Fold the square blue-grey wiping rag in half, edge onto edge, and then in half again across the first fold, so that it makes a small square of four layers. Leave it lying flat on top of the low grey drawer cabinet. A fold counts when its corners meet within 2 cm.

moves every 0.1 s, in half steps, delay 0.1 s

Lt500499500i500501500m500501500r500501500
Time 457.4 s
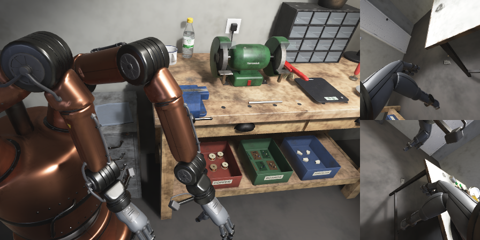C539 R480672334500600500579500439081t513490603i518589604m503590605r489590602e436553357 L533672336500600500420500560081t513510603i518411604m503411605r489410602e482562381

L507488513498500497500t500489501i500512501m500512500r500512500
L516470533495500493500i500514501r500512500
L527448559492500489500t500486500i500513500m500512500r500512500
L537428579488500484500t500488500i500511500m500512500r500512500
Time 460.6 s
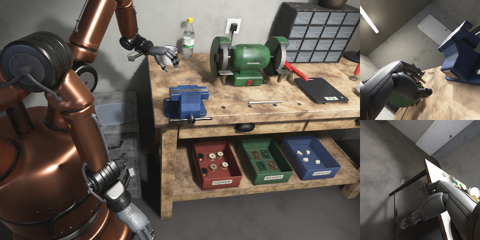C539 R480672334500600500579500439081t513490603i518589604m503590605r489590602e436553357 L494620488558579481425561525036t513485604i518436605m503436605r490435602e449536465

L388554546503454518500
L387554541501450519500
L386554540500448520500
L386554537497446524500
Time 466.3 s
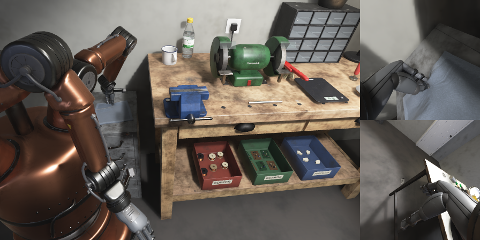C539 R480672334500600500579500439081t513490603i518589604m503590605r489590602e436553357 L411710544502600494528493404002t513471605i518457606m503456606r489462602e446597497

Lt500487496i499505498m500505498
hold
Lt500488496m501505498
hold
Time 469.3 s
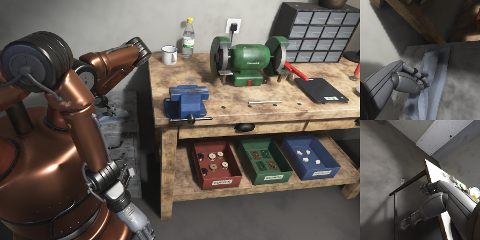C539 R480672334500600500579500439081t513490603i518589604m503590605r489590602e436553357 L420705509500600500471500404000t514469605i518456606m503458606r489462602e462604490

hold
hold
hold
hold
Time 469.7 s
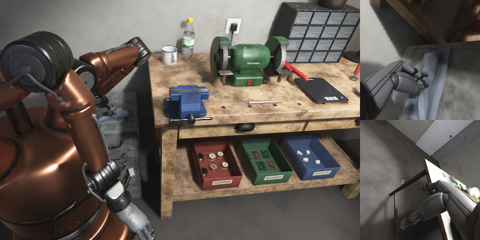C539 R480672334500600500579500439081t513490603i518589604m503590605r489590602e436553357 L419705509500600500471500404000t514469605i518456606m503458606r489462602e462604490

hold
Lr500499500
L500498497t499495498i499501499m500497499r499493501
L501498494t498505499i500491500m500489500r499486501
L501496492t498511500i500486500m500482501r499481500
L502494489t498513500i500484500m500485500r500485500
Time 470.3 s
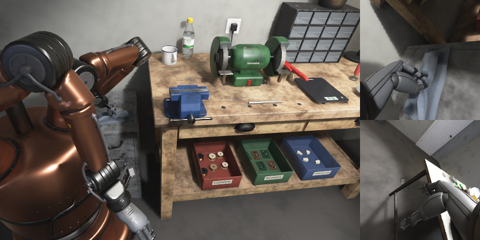C539 R480672334500600500579500439081t513490603i518589604m503590605r489590602e436553357 L420704508500600500471500404003t514469604i518454606m503454605r489456602e462604490

L505488489t499509500i500491499m500492499r501490500
L504472492t500504500m500498499
L500454497500502500500t500501500
Re498500501 L495430511500514500500e500450500
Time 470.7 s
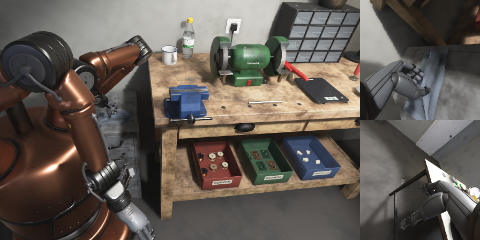C539 R480672334500600500579500439081t513490603i518589604m503590605r489590602e436553357 L420702506500600500471500404028t512481604i518440605m503440605r489441602e463602489

L489416525500528500500
L485422538500538500500
L484438543500540500500
L485454538500536500500
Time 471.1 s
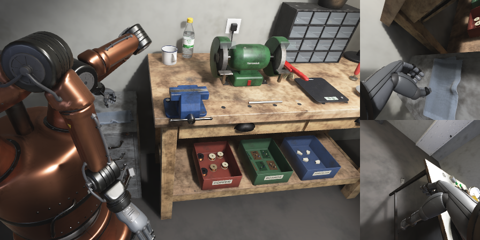C539 R480672334500600500579500439081t513490603i518589604m503590605r489590602e436553357 L419685511500600500454500411029t512482604i518440605m503440605r489440602e461590490

L488466528499528498500
L494482516
L497494507500504500500
hold
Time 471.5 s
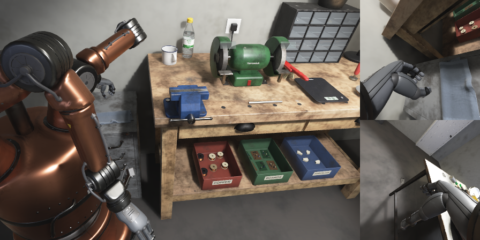C539 R480672334500600500579500439081t513490603i518589604m503590605r489590602e436553357 L416678517500600500437500422029t512482604i518440605m503440605r489440602e457586492

hold
L510512497502484496500t500506500i500494500m500494500r500494500
L523526494505466494500
L534536493507452490500e530512486
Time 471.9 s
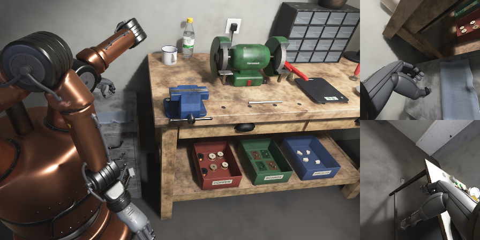C539 R480672334500600500579500439081t513490603i518589604m503590605r489590602e436553357 L417679517501600500441501420031t512482604i518439605m503439605r489439603e457586492

L539542492509442489500
L540546491509438489500
L542546490509436489500
L542544490509436489500
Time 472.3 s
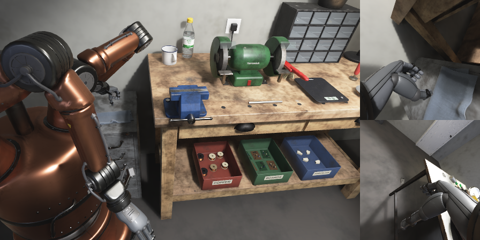C539 R480672334500600500579500439081t513490603i518589604m503590605r489590602e436553357 L424686516507600507472509404040t512487604i518434605m503435605r489434603e464589488

L542544490511438487500
L544546493509440489500
L546548496507446490500
L547548503505468494500
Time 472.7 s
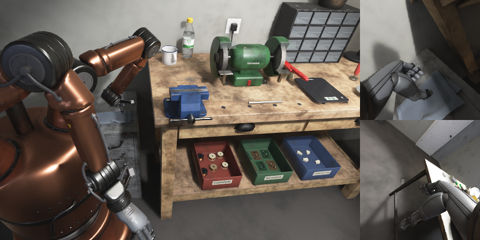C539 R480672334500600500579500439081t513490603i518589604m503590605r489590602e436553357 L435698514510598519524516404040t512487604i518434605m503434605r489434602e473593483

L542546507
L527536507500498500500
L511524505
L501512502
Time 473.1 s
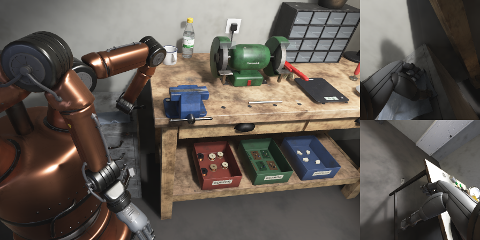C539 R480672334500600500579500439081t513490603i518589604m503590605r489590602e436553357 L443707515510597522538517409040t512487604i518434605m503434605r489434602e477599478

hold
hold
hold
L499504506497504500500t500509500i500492500m500492500r500492500
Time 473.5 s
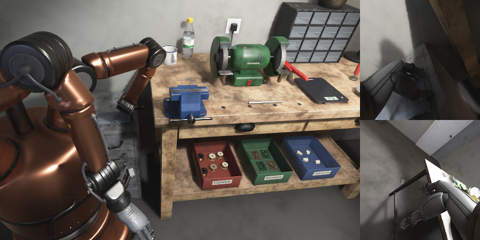C539 R480672334500600500579500439081t513490603i518589604m503590605r489590602e436553357 L443708515510597522539517409040t512487604i518434605m503434605r489434602e477600478

L499504508494506499500t500511500
L497504510496506498500t501512500
L497504507496506498500t501511500
L499504506497506500500
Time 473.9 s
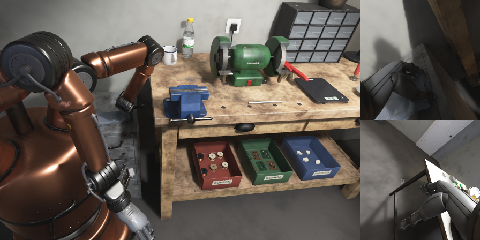C539 R480672334500600500580500439081t513490603i518589604m503590605r489590602e436553357 L443709517512597519536514408052t513492604i518427605m503427605r489427603e476599480

L501504504498506501500t500508500
hold
L501504502
Lt499504499
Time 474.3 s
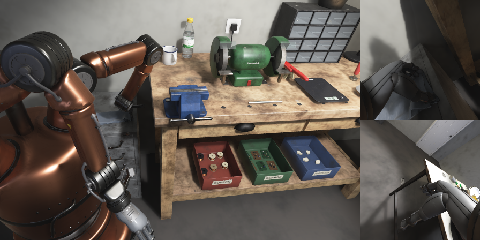C539 R480672334500600500579500439081t513490603i518589604m503590605r489590602e436553357 L443709518512598517533512406058t513498605i518426605m503427605r489426602e474598481

Lt499503499i500502500r500503500
Lt500495500i500505500m500502500r500506500
L499502498t500490501i500507500m500503500r500506500
L499496498t500491501r500505500
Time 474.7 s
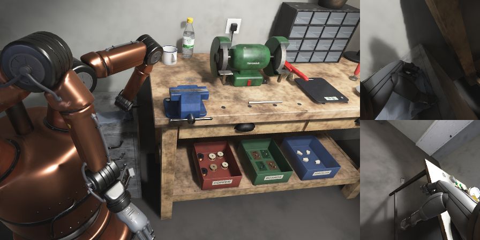C539 R480672334500600500579500439081t513490603i518589604m503590605r489590602e436553357 L443709518512598517533512406056t513497604i518430605m503428605r489430603e474598481

L497486500m500503500r500504500
L480466497500504500500m500503500r500504500
L460450492500512503500i500501500m500503500r500504500
L454446498499532506500t499505499i500493500m500496500r500491500
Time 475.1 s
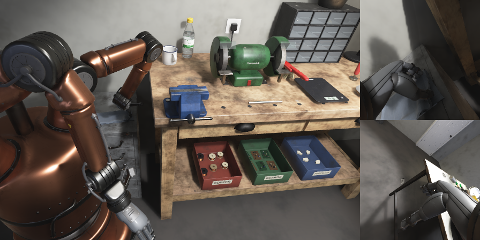C539 R480672334500600500580500439081t513490603i518589604m503590605r489590602e436553357 L440704517512598516531512406044t513489605i518433605m503431605r489435603e474595482

L458450503497554510500r500491500
L468462503495552511500m500495500
L486482500496526505500r500497499
Lt500501500
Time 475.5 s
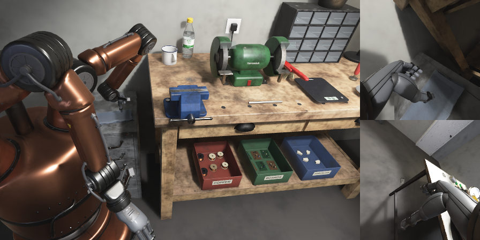C539 R480672334500600500579500439081t513490603i518589604m503590605r489590602e436553357 L433695517510599510499510401055t512494604i518427605m503427605r489427603e467590486

hold
L500500500500500500500t500496500i500504500m500502500r500503500
L503500500498512501500t500486500i500513500m500512500r500512500
L506502501498526504500i500513500r500512500
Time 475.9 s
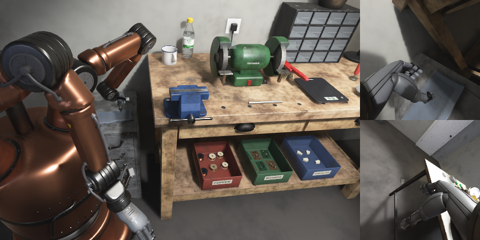C539 R480672334500600500579500439081t513490603i518589604m503590605r489590602e436553357 L433695517510599509497510401052t512493604i518429605m503428605r489428602e467589487

L510504503497542507500t500497500i500504500m500505500r500505500
L513506505495554511500t501496500i500502500r500504500
L516506506495560511500t500498500i500502500m500504500
L515506504495560511500m500502500
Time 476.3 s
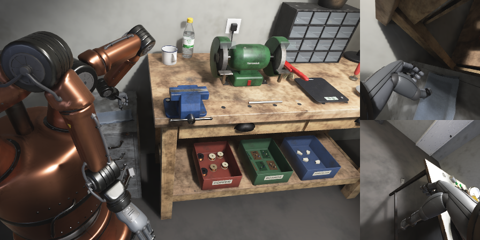C539 R480672334500600500579500439081t513490603i518589604m503590605r489590602e436553357 L435696517507600505469507405035t512484604i518437605m503436605r489437602e466591487

L515508504495560511500t500501500i500501500
L515508504495560511500t500498500i500501500m500501500
L515508504495560511500t500500501
L515508504494560509500t500497500e508522497
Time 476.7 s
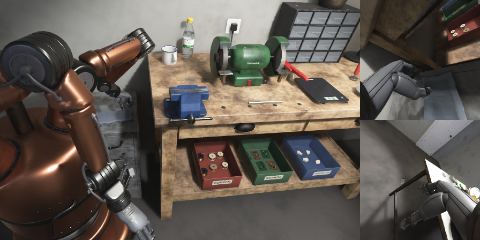C539 R480672334500600500579500439081t513490603i518589604m503590605r489590602e436553357 L438698518499600499426498433030t512482604i518440605m503439605r489440602e466594488

L516512501494558509500t500499500m500501500
L516518501495554511500m500501500
L515534504497538507500
L512550503
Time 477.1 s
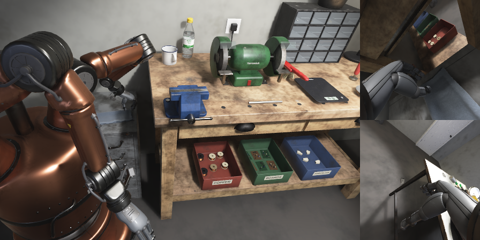C539 R480672334500600500579500439081t513490603i518589604m503590605r489590602e436553357 L441701519490600497406490468028t513480605i518440605m503440605r489440602e467599487

L508548501
L506532501500500500500
L503516500
L500506500
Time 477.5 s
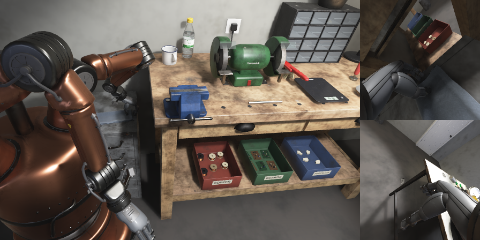C539 R480672334500600500580500439081t513490603i518589604m503590605r489590602e436553357 L443709519490599497405490472028t513481605i518440605m503440605r489440602e466607487

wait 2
Lt500495500i500503500m500505500r500505500
hold
Lt500495500i500504500m500505500r500505500
Lt500494500i500504500m500505500r500505500
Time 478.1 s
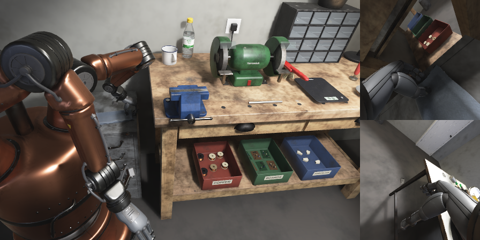C539 R480672334500600500579500439081t513490603i518589604m503590605r489590602e436553357 L443710519490599497405490472024t512480605i518442605m503444605r489443602e466607487

Li500504500m500505500r500505500
Lt500499499i500504500m500505500r500505500
Lt500499499i500504500m500505500r500505500
Li500504500m500505500r500505500
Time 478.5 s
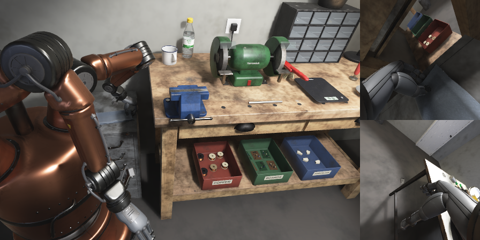C539 R480672334500600500579500439081t513490603i518589604m503590605r489590602e436553357 L443709519489599497405489472018t513479605i518447605m503449605r489449602e466607487

Li500504500m500505500r500505500
Li500504500m500505500r500505500
Li500504500m500506500r500505500
Li500504500m500506500r500505500
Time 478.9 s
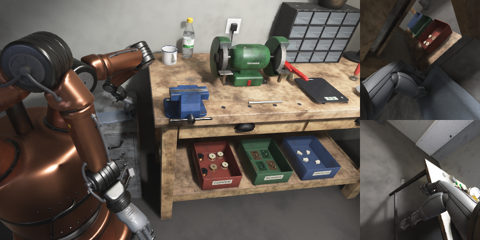C539 R480672334500600500579500439081t513490603i518589604m503590605r489590602e436553357 L443710519489599497405489472014t513480604i518451605m503455606r489455602e466607487

Li500505500m500506499r500506500
Li500505500m500504499
Li500505499
Lt500498500i500506499
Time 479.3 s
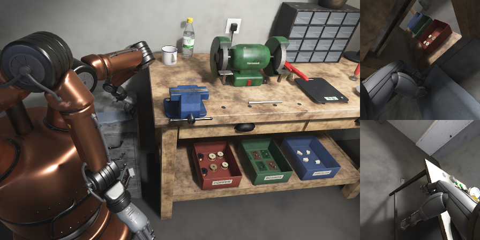C539 R480672334500600500579500439081t513490603i518589604m503590605r489590602e436553357 L443710519490599497405489472009t512480604i518456606m503461606r489461603e466607487

Lt500493499i499502499
Lt501489498i499503499m500503499
Lt501487498i499504499
hold
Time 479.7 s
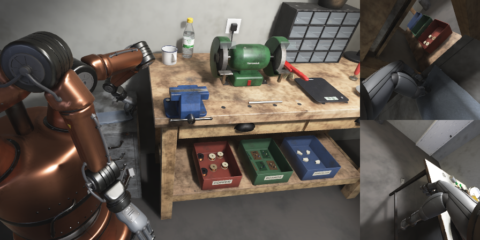C539 R480672334500600500579500439081t513490603i518589604m503590605r489590602e436553357 L443710519489599497405489472005t512479604i517461604m503462605r489462602e466607487

Lt501489498i500503499
hold
Lt501489497m501503498
L497494500
L487464495i499504498
L469436490
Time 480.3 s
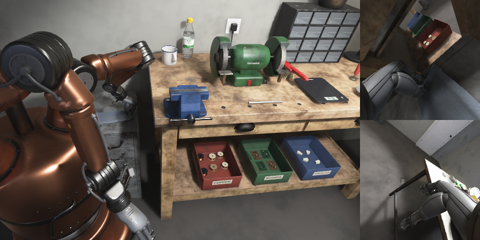C539 R480672334500600500579500439081t513490603i518589604m503590605r489590602e436553357 L443709519490599497405489472002t513476604i518461604m503462605r489462602e466606487

L455432485
L441444483t501490498e484476512
L429460480499500498500
L418474478
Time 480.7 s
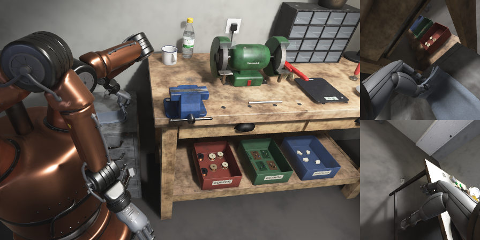C539 R480672334500600500579500439081t513490603i518589604m503590605r489590602e436553357 L434696516490599497405490472001t513475604i517460604m503462605r489462602e464598489

L411496475i500505498
L413518474
L427532476
L443538482
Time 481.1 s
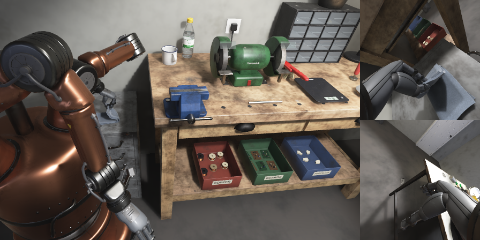C539 R480672334500600500579500439081t513490603i518589604m503590605r489590602e436553357 L415695511491600497405490472001t513474604i517460605m503462605r489462602e454602494

L457544489502500499500
L473540493
L487524495
hold
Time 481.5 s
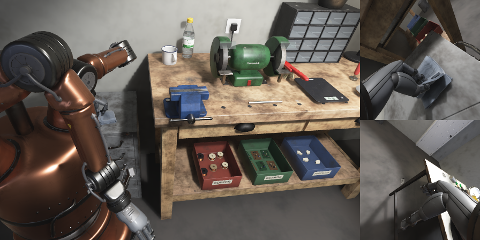C539 R480672334500600500579500439081t513490603i518589604m503590605r489590602e436553357 L406704508491600498404491472001t513474604i517460605m503462605r489462602e444611497

hold
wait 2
L497498500t501493498i500502499m500500499r500497500
L494498499t500500499i500492501m500490500r499489501
L492498499t500505500i500483501m500485501r499479502
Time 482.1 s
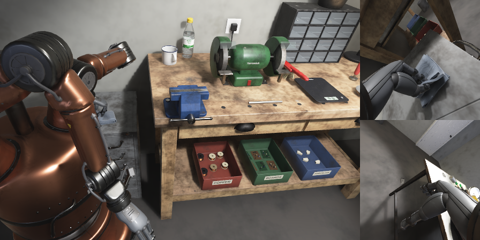C539 R480672334500600500580500439081t513490603i518589604m503590605r489590602e436553357 L405705508491600498404491472001t513474604i517460605m503462605r489462602e444612497

L490494497t500508500i500484501m500483500r499482500
L490486497i500487500m500488500r501488499
L490470497m500492499e501488502
L494450502499496498500e507474503
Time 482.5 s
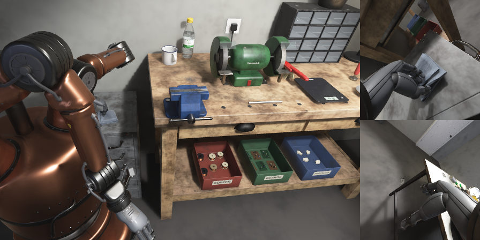C539 R480672334500600500579500439081t513490603i518589604m503590605r489590602e436553357 L403703507491600498404491472024t513480604i518443606m503444605r488442603e443611497

L499426516500482497500m500498500
L503408532504468495500
L506414540504458492500
L507432544503456490500t500499500
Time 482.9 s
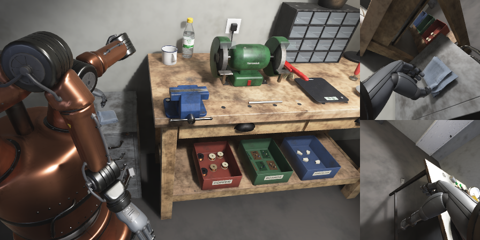C539 R480672334500600500579500439081t513490603i518589604m503590605r489590602e436553357 L403688510494600498409493460029t513482604i518440605m503440605r489440602e444600498

L508450539504462492500
L505462528504472495500
L503478515502484496500
hold
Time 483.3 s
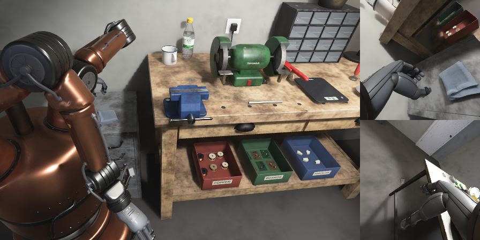C539 R480672334500600500579500439081t513490603i518589604m503590605r489590602e436553357 L405676518499600500423499436028t513481604i518440605m503440605r489440602e445588497

L500500500500500500500
hold
hold
hold
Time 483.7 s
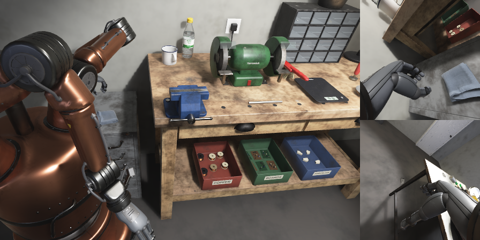C539 R480672334500600500579500439081t513490603i518589604m503590605r489590602e436553357 L405675519500600500425500434028t513481604i518440605m503440605r489440602e445587497

hold
hold
hold
hold
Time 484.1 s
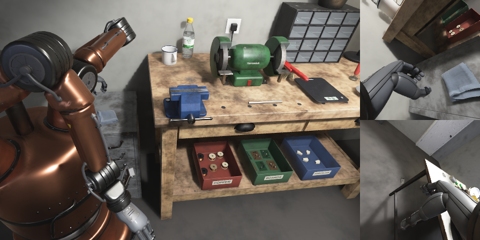C539 R480672334500600500579500439081t513490603i518589604m503590605r489590602e436553357 L405675519500600500425500434028t513481604i518440605m503440605r489440602e445588497

hold
hold
hold
hold
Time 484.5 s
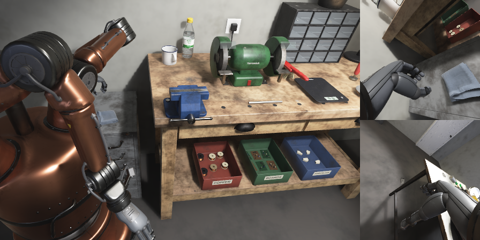C539 R480672334500600500579500439081t513490603i518589604m503590605r489590602e436553357 L405675519500600500425500434028t513481604i518440605m503440605r489440602e445588497

done
